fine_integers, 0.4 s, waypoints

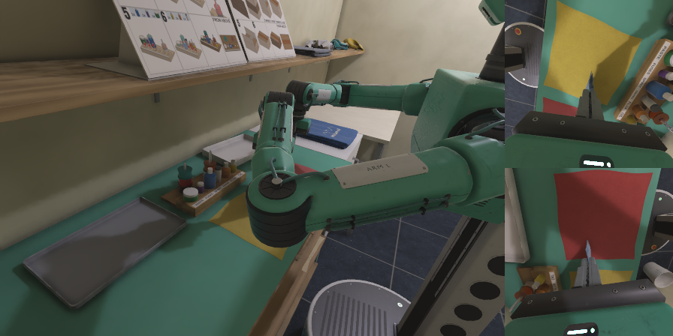R 522 -106 145, -1 1 -100, -100 0 1, 2. L 525 109 147, -1 0 -100, 100 1 -1, 2. Base. Camera 337 807 546, 29 -83 -48, -92 -38 10
52193,-10639,14463,-22214,22196,207,249,52494,10873,14717,-22099,-22242,171,246,0,0,0

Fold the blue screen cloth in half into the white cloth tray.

52008,-10716,14463,-22167,22240,171,0,52309,10796,14717,-22107,-22266,172,0,-1843,-8716,-1189
